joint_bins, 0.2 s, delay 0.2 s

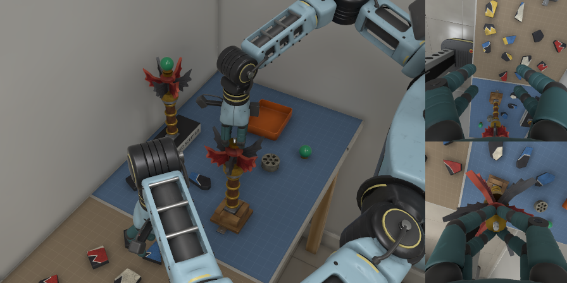R joints 110 22 -112 95 -73 74 -43, 463 -52 294, 0 -1 -100, 34 -94 0, 0, tips 19 -8 130, 19 8 129, -19 8 130, -19 -8 130. L joints 111 78 -97 117 -80 99 48, 403 330 370, 0 0 -100, 99 15 0, 56, tips 18 36 131, 19 -36 131, -19 -36 131, -19 36 131. Torso joints 785. Base. Camera 75 723 1107, 37 -63 -68, -87 -50 0

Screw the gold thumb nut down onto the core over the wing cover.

134 125 120 127 136 123 213 0 128 128 128 128 128 128 128 128 128 128 128 128 128 128 128 128 128 128 128 128 128 128 128 128 128 128 128 128 128 128 128 128 128 128 128 128
